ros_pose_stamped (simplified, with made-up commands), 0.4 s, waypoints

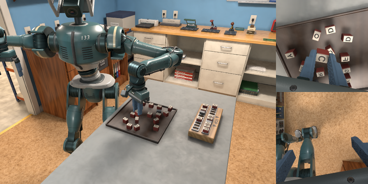R 270 -310 1076, 0 0 -100, 0 -100 0, 110. L 378 357 957, -1 0 -100, -72 -69 1, 23. Base. Camera 1124 431 1488, -86 -8 -50, -9 100 -1
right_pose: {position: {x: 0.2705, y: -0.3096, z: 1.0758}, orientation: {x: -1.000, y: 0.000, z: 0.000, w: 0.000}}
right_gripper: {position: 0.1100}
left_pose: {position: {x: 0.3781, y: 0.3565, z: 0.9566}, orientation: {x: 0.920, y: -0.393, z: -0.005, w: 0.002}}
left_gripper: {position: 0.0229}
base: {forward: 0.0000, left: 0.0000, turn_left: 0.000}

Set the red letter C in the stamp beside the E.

right_pose: {position: {x: 0.2706, y: -0.3096, z: 1.0757}, orientation: {x: -1.000, y: 0.000, z: 0.000, w: 0.000}}
left_pose: {position: {x: 0.3534, y: 0.5106, z: 0.9569}, orientation: {x: 0.950, y: -0.314, z: -0.007, w: 0.000}}
left_gripper: {position: 0.0150}
base: {forward: -0.0002, left: 0.0001, turn_left: 0.000}
